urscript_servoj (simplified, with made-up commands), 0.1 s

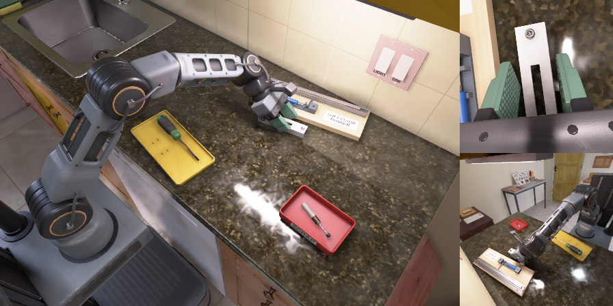R joints 10 39 77 -52 55 -84, 625 -225 27, 17 -69 -70, -98 -22 -2, 41. Torso joints 404. Base. Camera 91 -520 686, 42 42 -80, 67 -74 -3
servoj([0.1763, 0.6769, 1.3512, -0.9097, 0.9657, -1.4734])
rq_move(144)
set_torso([0.404])
set_base([0.000, 0.000, 0.0000])

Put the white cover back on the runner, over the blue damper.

rq_move(160)
